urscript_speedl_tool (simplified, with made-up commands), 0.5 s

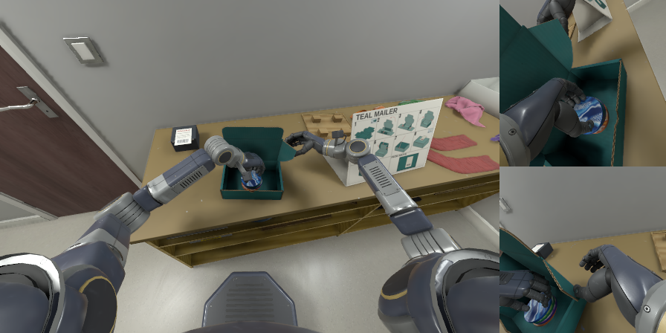R 155 474 478, -83 56 -3, -12 -13 98, 42, tips 13 20 124, 21 77 125, 4 77 125, -12 78 122, -27 80 109. L 13 551 394, 0 100 0, -81 1 -59, 46, tips 15 -16 124, 21 -77 125, 4 -77 125, -13 -77 122, -27 -79 109. Base. Head -1 51. Camera 1414, 0 78 63, 100 0 0

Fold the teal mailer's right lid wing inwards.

right: speedl(in_tool([0.038, -0.024, 0.064, 0.36, 0.03, 0.02]), a=5)
right: rq_move(125)
right: set_thumb([0.003, -0.008, 0.001])
right: set_index([0.000, 0.000, 0.000])
right: set_middle([0.000, 0.000, 0.000])
right: set_ring([0.000, 0.000, 0.000])
right: set_little([0.000, 0.000, 0.000])
left: speedl(in_tool([0.001, 0.000, 0.000, 0.00, 0.00, 0.00]), a=5)
left: rq_move(142)
left: set_thumb([-0.001, -0.002, 0.001])
left: set_index([-0.002, -0.002, 0.001])
left: set_middle([0.000, 0.000, 0.000])
left: set_ring([0.000, 0.000, 0.000])
left: set_little([0.000, 0.000, 0.000])
set_base([0.000, 0.000, 0.000])
set_head([0.00, 0.00])
